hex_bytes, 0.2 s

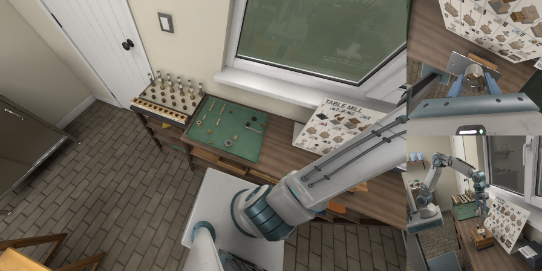R 693 495 224, 0 100 1, 99 0 12, 47. Base. Camera 755, 0 87 50, 100 0 0

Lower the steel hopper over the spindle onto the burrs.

77A8DA8097FA7F07FFAA2800800800
